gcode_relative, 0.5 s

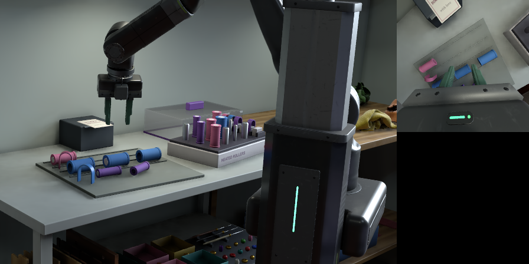R 80 566 128, 19 14 -97, 60 -80 0, 41. Base. Camera -1404 -274 514, 90 37 -23, 39 -92 6

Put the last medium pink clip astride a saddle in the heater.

G91 G1 X-96.0 Y64.8 Z-19.5 A-0.7 B0.8 C-7.1 S41.0
